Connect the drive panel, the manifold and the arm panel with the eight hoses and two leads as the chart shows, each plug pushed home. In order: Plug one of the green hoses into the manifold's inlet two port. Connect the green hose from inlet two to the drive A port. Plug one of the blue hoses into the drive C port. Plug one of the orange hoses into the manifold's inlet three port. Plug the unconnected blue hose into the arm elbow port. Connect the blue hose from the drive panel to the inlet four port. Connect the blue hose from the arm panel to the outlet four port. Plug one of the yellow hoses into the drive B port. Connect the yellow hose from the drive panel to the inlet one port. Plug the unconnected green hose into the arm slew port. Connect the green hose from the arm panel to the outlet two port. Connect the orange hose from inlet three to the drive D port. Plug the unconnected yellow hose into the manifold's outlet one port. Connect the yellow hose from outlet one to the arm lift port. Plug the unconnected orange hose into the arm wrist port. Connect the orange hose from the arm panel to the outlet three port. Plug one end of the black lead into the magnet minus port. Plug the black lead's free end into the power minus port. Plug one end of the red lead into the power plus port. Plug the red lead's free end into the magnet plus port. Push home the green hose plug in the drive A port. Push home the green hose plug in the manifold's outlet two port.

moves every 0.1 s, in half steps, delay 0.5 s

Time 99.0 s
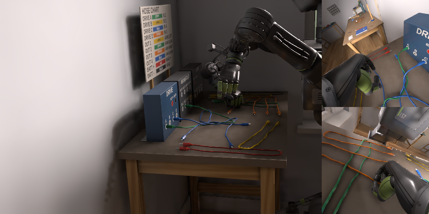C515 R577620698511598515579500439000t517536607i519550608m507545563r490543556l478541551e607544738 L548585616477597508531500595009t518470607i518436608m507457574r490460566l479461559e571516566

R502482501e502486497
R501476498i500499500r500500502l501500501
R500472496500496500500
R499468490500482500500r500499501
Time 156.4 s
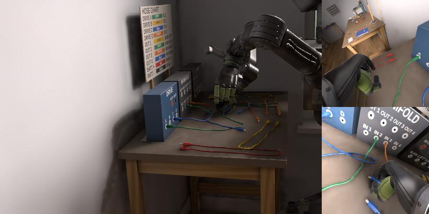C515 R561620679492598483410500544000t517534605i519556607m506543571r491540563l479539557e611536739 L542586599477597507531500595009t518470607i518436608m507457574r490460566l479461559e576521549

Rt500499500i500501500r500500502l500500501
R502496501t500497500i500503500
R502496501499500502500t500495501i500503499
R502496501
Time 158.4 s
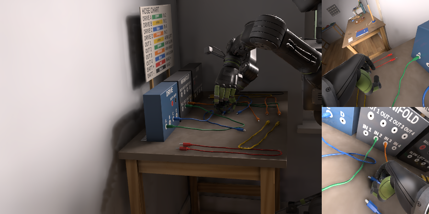C515 R561620679492598483410500544001t517534606i518557608m506543574r490540566l479539559e611536739 L542586599477597507531500595009t518470607i518436608m507457574r490460566l479461559e576521549

Rm500500497r500500497l500500498
hold
Ri503485491m500500497r500501497l500500498
R502494501
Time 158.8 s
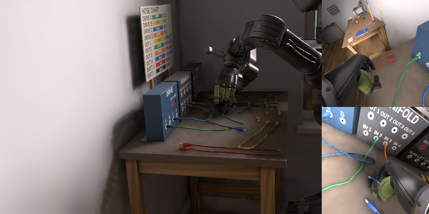C515 R561620679492598483410500544001t518534606i518557608m506543570r490540562l479539556e611536739 L542586599477597507531500595009t518470607i518436608m507457574r490460566l479461559e576521549

R502486501
R502472504500502500500m500501498r499501499l500501499
R502460508500506500500
R503446523500512500500
R504438537498522499500m500501499r500501499l500501499
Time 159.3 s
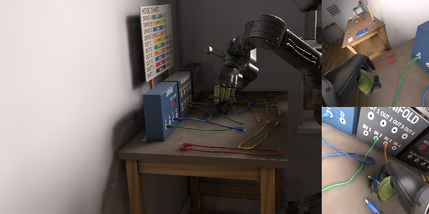C515 R561620679492598483410500544001t518535606i518557608m506543566r491540559l479540553e611536739 L542586599477597507531500595009t518470607i518436608m507457574r490460566l479461559e576521549

R504446556498532499500
R504460572501542498500e535476516
R504478584501548498500e529484515
R504492588499552497500e524496519
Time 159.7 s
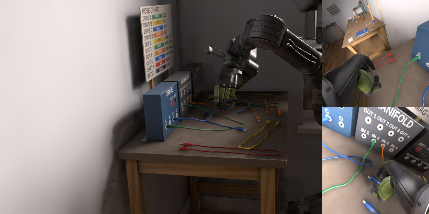C515 R561615680491598484411500546001t518535607i519557608m506544563r490541557l479541552e613533739 L542586599477597507531500595009t518470607i518436608m507457574r490460566l479461559e576521549

R504498591499554497500e519504518
R504498591501554498500e517504515
R504498591501554498500
R505498589499554497500
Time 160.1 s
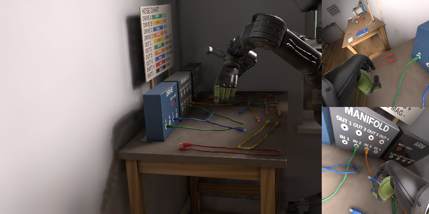C515 R562604691489598485424501565001t518535607i519557608m506545562r490542556l478542551e621527743 L543586599477597507531500595009t518470607i518436608m507457574r490460566l479461559e576521549

R504500591498554499500
R504502588500552500500
R505510582501548498500e505532519
R504518572501542498500
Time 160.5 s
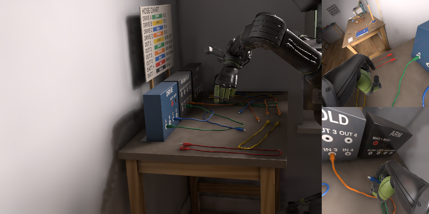C515 R562603711485598489455503589001t518535606i519557608m506545562r490542556l478542551e626527748 L542586599477597507531500595009t518470607i518436608m507457574r490460566l479461559e576521549

R501524557500532500500
R497524540500524500500
R497516524500514500500
R497506510502506501500
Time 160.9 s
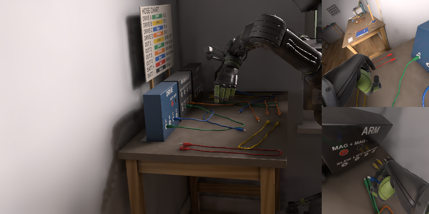C515 R562603731483598494494505600001t518535606i519557608m506545562r490542556l478542551e629529751 L542586600477597507531500595009t518470607i518436608m507457574r490460566l479461559e576521549

R498500503
hold
hold
hold
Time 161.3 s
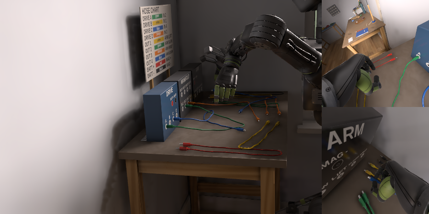C515 R562608744483598498520505598001t518535606i519557608m506545562r490542556l478542551e629536754 L543586600477597507531500595009t518470607i518436608m507457574r490460566l479461559e576521549

hold
R489498503499504502500
R473498507500508504500
R462498510501508505500
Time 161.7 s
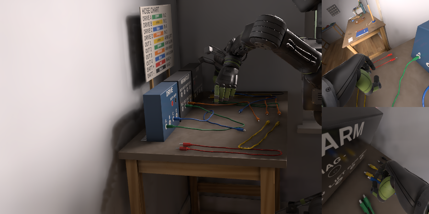C515 R562609745482598499523505597001t518535606i519557608m506545562r490542556l478542551e628536754 L543586600477597507531500595009t518470607i518436608m507457574r490460566l479461559e576521549

R458498512501508505500
R463498511
R472498509
R480498507
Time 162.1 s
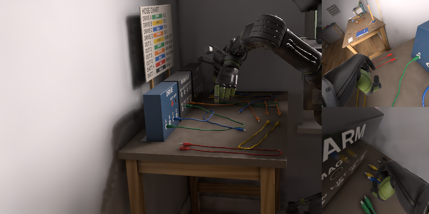C515 R560609746481598499524505597001t518535606i519557608m506545562r490542556l478542551e627537753 L543586600477597507531500595009t518470607i518436608m507457574r490460566l479461559e576521549

R485496505
R491496504
R494498503
R494500503
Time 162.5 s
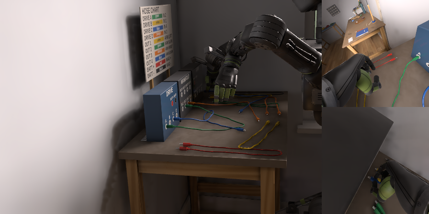C515 R551609748479598501529505596001t518535606i519557608m506545562r490542556l478542551e622538750 L542586600477597507531500595009t518470607i518436608m507457574r490460566l479461559e576521549

hold
R497498501
hold
hold
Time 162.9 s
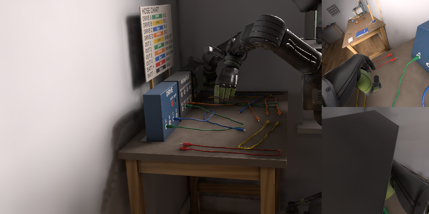C515 R548609750479598501528506596001t518535606i519557608m506545562r490542556l478542551e619539749 L543586600477597507531500595009t518470607i518436608m507457574r490460566l479461559e576521549

hold
R496498502
R494496503
R494496503
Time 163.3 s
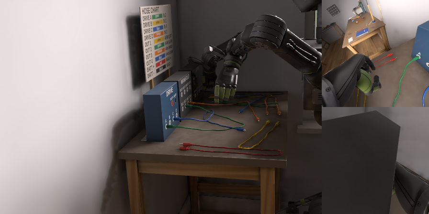C515 R547609750479598501528506596001t517535606i519557609m506545562r490542556l478542551e619539748 L543586599477597507531500595009t518470607i518436608m507457574r490460566l479461559e576521549

R491496504
R491498504
R489498503
hold
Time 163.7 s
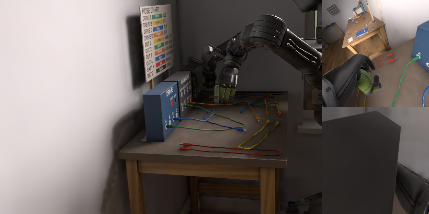C515 R547609750479598501528506596001t516535606i519557609m506545562r490542556l478542551e619540748 L543586599477597507531500595009t518470607i518436608m507457574r490460566l479461559e576521549

R491496504t506515491r500501500
hold
hold
hold
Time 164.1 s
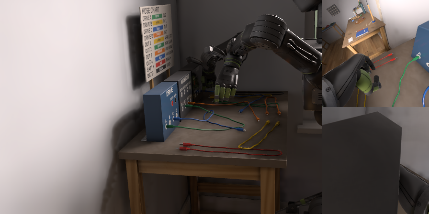C515 R546609750479598501529506596000t515536606i519557609m506545562r490542556l478542551e618540748 L543586599477597507531500595009t518470607i518436608m507457574r490460566l479461559e576521549

hold
hold
R491496504
Rt507515492
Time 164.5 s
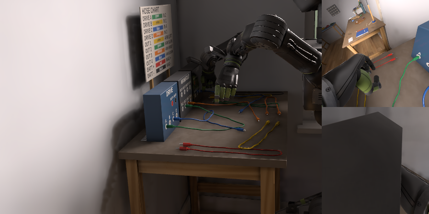C515 R546609750479598501528505596000t514536606i519557609m506545562r490543556l478542551e618540747 L543586599476597507531500595009t518470607i518436608m507457574r490460566l479461559e576521549

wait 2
R500496500
R508496498
R508498498
hold
R504496500
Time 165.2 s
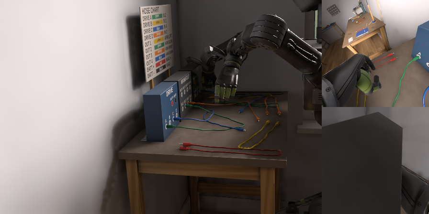C515 R546609750479598501528505596000t515536606i519557608m506545562r490543556l478542551e618540747 L543586599476597507531500595009t518470607i518436608m507457574r490460566l479461559e576521549

hold
hold
R504498500
hold
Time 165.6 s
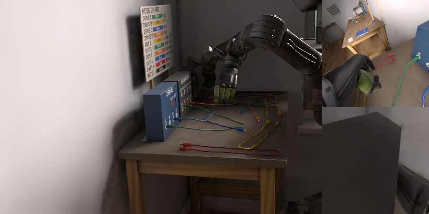C515 R546609750479598501528506596001t518535606i519556608m506545562r490543556l478542551e618539748 L542586599477597507531500595009t518470607i518436608m507457574r490460566l479461559e576521549

hold
hold
hold
R504498500501502503500t502508496i501493496
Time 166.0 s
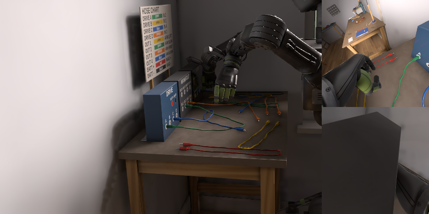C515 R546609750479598501528506596001t518535606i519556608m506545562r490543556l478542551e619539748 L542586599477597507531500595009t518470607i518436608m507457574r490460566l479461559e576521549

R503498502t499500500i500499500
R503498502501500503500t500498500i500502500
Rt500496500i500504500
R502496501501500498500t500494500i499508499m500499503r500499502l500499501
R502492501499500497500t500494500m500499506r500500504l501497503
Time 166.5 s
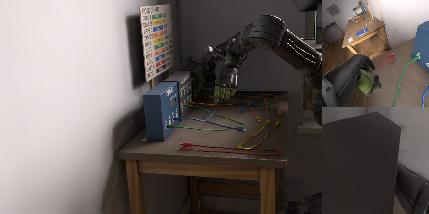C515 R546609750478598501528506596001t518535606i519556608m506545562r490543556l478542551e619539748 L542586599477597507531500595009t518470607i518436608m507457574r490460566l479461559e576521549

R503488499499500497500t500499500m500500507r500499503l500498505
R508480498t499502500i499501500m500500506r500498506
R524474491m500500505r500498505l500500502
R544470484499502502500m500499504r500499505l501500502
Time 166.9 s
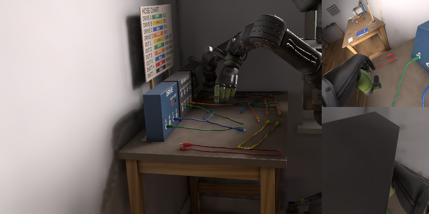C515 R547609750477597501529505596005t518532606i519559608m506545562r490543556l478542551e619539749 L543586600477597507531500595009t518470607i518436608m507457574r490460566l479461559e576521549

R561470480501504503500
R566474479501504503500i500499500m500500502r500500502l500500502e543476518
R552482482l500500502
R532490489
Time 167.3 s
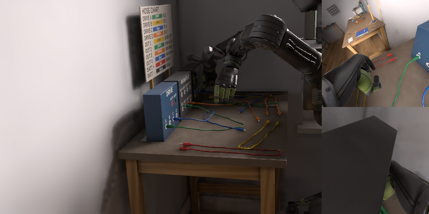C515 R548606750479598501529505596010t518529607i518565608m506544570r490541562l478539556e619538748 L542586600477597507531500595009t518470607i518436608m507457574r490460566l479461559e576521549

R513496494l500500502
R504498498500500500500
hold
hold
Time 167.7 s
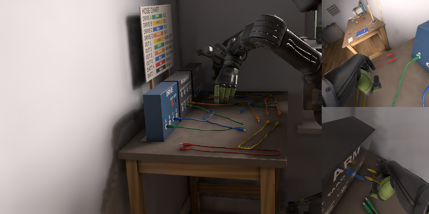C515 R560601746477597502531505595009t517530607i518564608m506544574r490540566l479539558e628534752 L543586600477597507531500595009t518470607i518436608m507457574r490460566l479461559e576521549

hold
R485500505
R468506511499500497500
R450512514498498496500
R440514518498498496500
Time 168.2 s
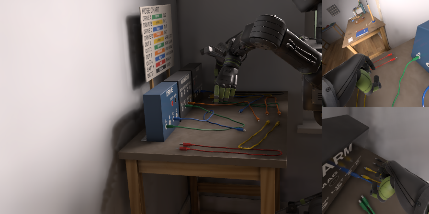C515 R563600745477597502531505595008t517530607i518564608m506544574r490540566l478539560e630533753 L542586600477597507531500595009t518470607i518436608m507457574r490460566l479461559e576521549

R446518517499498497500
R458520512
R475522506
R490522501
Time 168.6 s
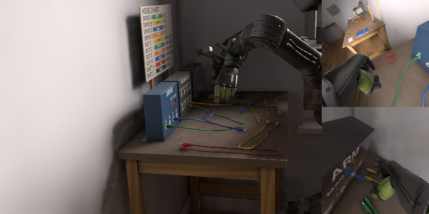C515 R558601746478598501531505595008t517530607i518564608m506544574r490540566l478539560e628533752 L543586600477597507531500595009t518470607i518436608m507457574r490460566l479461559e576521549

R500516500
R503510499
R503504499
hold
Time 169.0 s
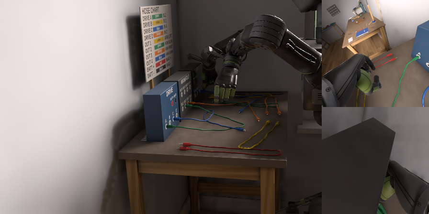C515 R547606750481598500530506595008t517530607i518564608m506544574r490540566l478539560e619538748 L542586600477597507531500595009t518470607i518436608m507457574r490460566l479461559e576521549

R500498500
hold
hold
hold
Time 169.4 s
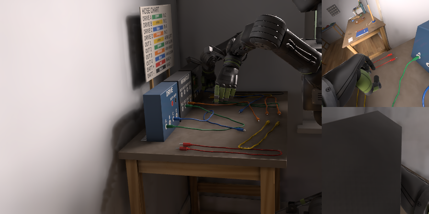C515 R546610750480598500530506595008t517530607i518564608m506544574r490540566l478539560e618540747 L543586600477597507531500595009t518470607i518436608m507457574r490460566l479461559e576521549

R501500498501500498500
hold
hold
hold
Rt500505500i500495500
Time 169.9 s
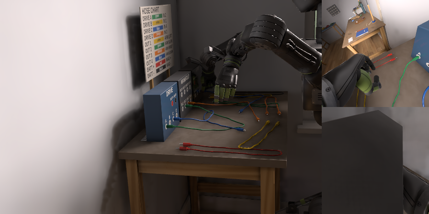C515 R546610750480598500530506595008t517530607i518564608m506544574r490540566l478539560e617540747 L543586599477597507531500595009t518470607i518436608m507457574r490460566l479461559e576521549

hold
Ri501495500
Ri501494500
Rt501500498i501497498l501500499
Rt501506496i501492495m500500497r500500497l501500498
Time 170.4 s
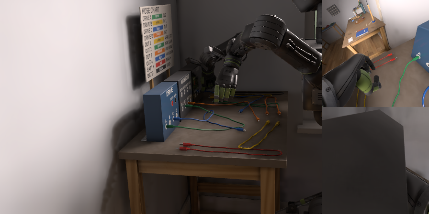C515 R546610749481598501530505595008t517530607i518564608m506544574r490540566l478539560e617540747 L543586600477597507531500595009t518470607i518436608m507457574r490460566l479461559e576521549

Rt502512492i503488491l501500497
Rt502513493i503488492m500500497r500500497
Rt502514493i501486492m500500497r500500497l501500497
Rt501513494m500500497r500500497
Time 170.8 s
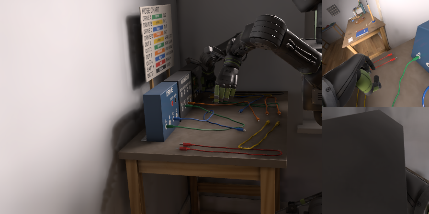C515 R546610750481598501530505595002t517534607i518559609m506544574r490540566l478539560e617540747 L543586600477597507531500595009t518470607i518436608m507457574r490460566l479461559e576521549

Rm500500497r500500497l500500498
Rm500500497r500500497l500500498
Rt503512493m500500497l500500498
Rm500500497r499501497l500501498
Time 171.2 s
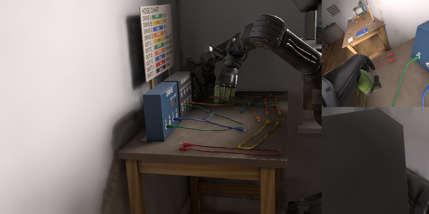C515 R547611750481598501531505595000t519536605i527556607m506544571r490540563l479539557e617540747 L543586600477597507531500595009t518470607i518436608m507457574r490460566l479461559e576521549

R504496500499502497500
R507494500497506494500t503513494m500501497l500501499
R505494499497506494500
R503496499r500501499l500501499
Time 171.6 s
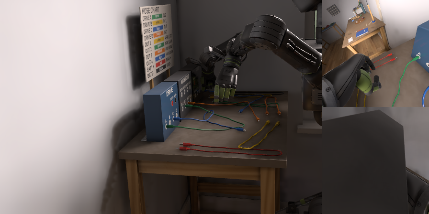C515 R546610749481598501530505595000t517536605i519558607m506544567r491540559l479539554e617540747 L542586599477597507531500595009t518470607i518436608m507457574r490460566l479461559e576521549

R499498502
hold
R499498502r500502499
hold
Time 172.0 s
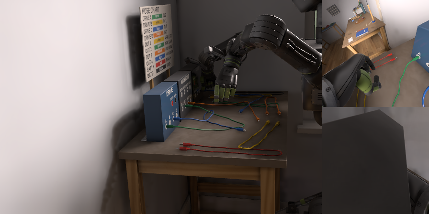C515 R546610749484599500532505594000t517536605i519557607m506545564r490541557l478541552e616540746 L542586599477597507531500595009t518470607i518436608m507457574r490460566l479461559e576521549

R499498502
hold
hold
R499500502
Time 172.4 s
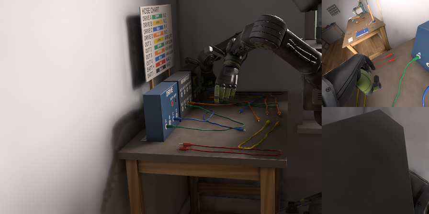C515 R546610749484599500533505594000t517536605i519557607m506545563r490542556l478541551e616540746 L543586599477597507531500595009t518470607i518436608m507457574r490460566l479461559e576521549

R496500502
R495498501
R494498503
R492498502
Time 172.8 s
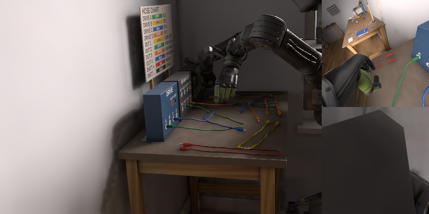C515 R546609750484599500533505594000t517536605i519557607m506545563r490543556l478541551e616540746 L543586599477597507531500595009t518470607i518436608m507457574r490460566l479461559e576521549

R491498504
R492498502500500500500
hold
hold
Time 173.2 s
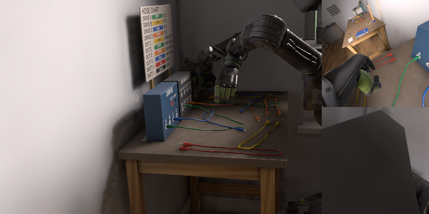C515 R546610750485599500533505594000t516536605i519557607m506545563r490543556l478541551e615541745 L543586599477597507531500595009t518470607i518436608m507457574r490460566l479461559e576521549

hold
R492498502
Rt506513494
hold
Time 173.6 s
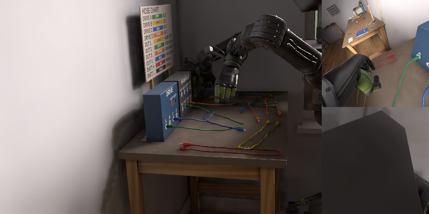C515 R545610750485599500533505594000t515536605i519557607m506545563r490543556l478541551e615541745 L543586599477597507531500595009t518470607i518436608m507457574r490460566l479461559e576521549

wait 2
R500498500
R506498497
R506498497
hold
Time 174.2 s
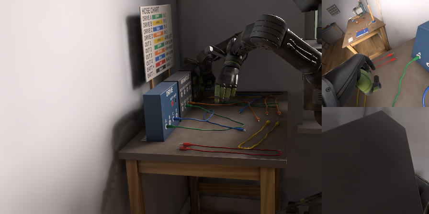C515 R545610750485599500533505594000t515536605i519557607m506545563r490543556l478541551e615541745 L543586599476597507531500595009t518470607i518436608m507457574r490460566l479461559e576521549

hold
hold
hold
R504498500
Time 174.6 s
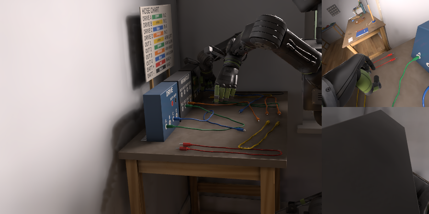C515 R546610750484599500533505594000t517536605i519557607m506545563r490543556l478541551e615541745 L542586599477597507531500595009t518470607i518436608m507457574r490460566l479461559e576521549

hold
hold
R507498500
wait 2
R506498501
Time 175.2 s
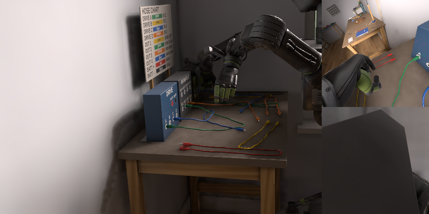C515 R546610749485599500533505594000t518535605i519557607m506545563r490543556l478541551e615541746 L542586599477597507531500595009t518470607i518436608m507457574r490460566l479461559e576521549

hold
hold
hold
hold
R502498501501500503500t503510495i502490494
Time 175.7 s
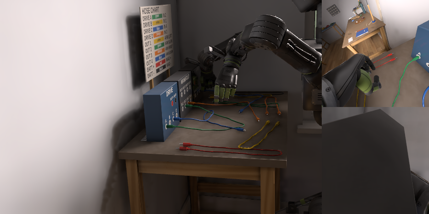C515 R546610749485599500533505594001t518535605i519557607m506545563r490543556l478541551e616540746 L542586599477597507531500595009t518470607i518436608m507457574r490460566l479461559e576521549

R504498500t501504498i500496498
R504496500501502503500t500499500i499501500
Rt500497502i499503500
R501496498498500499500t500495501i500504499
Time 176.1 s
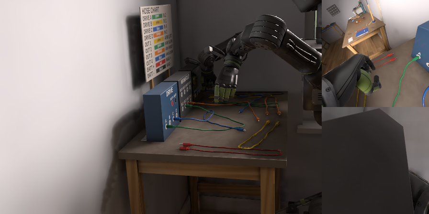C515 R547610749485599500533505594000t518535605i519557607m506545563r490543556l478541551e616540746 L543586599477597507531500595009t518470607i518436608m507457574r490460566l479461559e576521549

R501494498
R503488499499500497500t500499499i499503500m500499502r500499502l500500502
R508480498t500500499i499502501m500499506r500498504
R526474492501498503500r500497505l501498505e520478509
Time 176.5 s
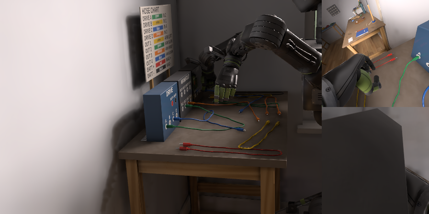C515 R547610750483599501533505594002t518534606i518559608m506545563r490543556l478541551e617540747 L543586600477597507531500595009t518470607i518436608m507457574r490460566l479461559e576521549

R545470487503498506500i500501500m500500506r500499506l500499503e539470521
R561472480504498509500t500499501i500501500m500500506l501497504e549474527
R567476477501498510500r500500504l501499503e553480529
R552482482500498507500m500500503
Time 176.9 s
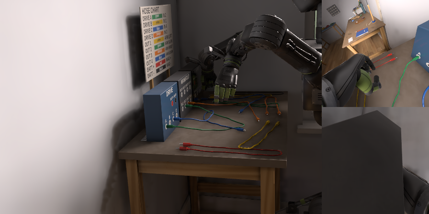C515 R547608749485599500533505594008t518530606i518562607m506544564r490542557l478541552e617540746 L542586600477597507531500595009t518470607i518436608m507457574r490460566l479461559e576521549

R531488491r500500502
R514496496r500500501l500500501
Rm500500501l500500501
hold
